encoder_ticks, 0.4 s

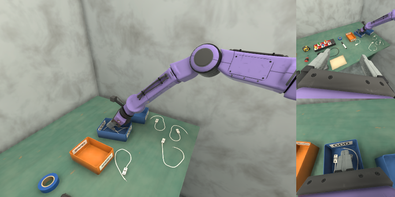R joints 102 56 17 59 -7 -2 148, 603 -657 39, 65 -26 -72, -37 -93 0, 0. L joints 127 51 71 121 100 34 -15, 489 5 402, 40 -75 -52, -92 -36 -19, 94. Torso joints 779. Camera 516 -58 540, -16 -85 -51, -98 18 0
3212,2688,2242,2720,1964,2023,3730,0,3492,2631,2852,3421,3190,2432,1875,94,779

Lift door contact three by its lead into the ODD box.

3197,2687,2256,2709,1966,2017,3729,0,3491,2629,2852,3419,3191,2432,1874,94,779
